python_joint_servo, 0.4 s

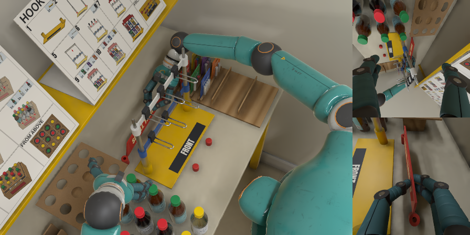R joints 71 48 -68 39 135 -69 -12, 615 -242 64, 12 71 -69, 99 -5 12, 0, tips 0 -7 145, 12 8 146, -12 7 147. L joints 88 72 -60 116 -84 57 67, 481 94 303, 36 -54 -76, 93 12 35, 126, tips 0 75 145, 12 -74 147, -12 -74 147. Torso joints 482. Base. Camera 118 352 1208, 30 -44 -85, -88 -48 -6
right.servo_j([1.234, 0.834, -1.182, 0.675, 2.361, -1.212, -0.202])
right.gripper.move(0.000)
right.move_thumb(0.000, -0.007, 0.145)
right.move_index(0.012, 0.008, 0.146)
right.move_middle(-0.012, 0.007, 0.147)
left.servo_j([1.531, 1.264, -1.049, 2.027, -1.473, 0.990, 1.169])
left.gripper.move(0.126)
left.move_thumb(0.000, 0.075, 0.145)
left.move_index(0.012, -0.074, 0.147)
left.move_middle(-0.012, -0.074, 0.147)
torso.move(0.482)
base.move(0.000, 0.000, 0.000)

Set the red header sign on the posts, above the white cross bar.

right.servo_j([1.245, 0.866, -1.176, 0.725, 2.354, -1.212, -0.166])
right.move_thumb(0.000, 0.016, 0.131)
right.move_index(0.012, -0.009, 0.137)
right.move_middle(-0.012, -0.014, 0.136)
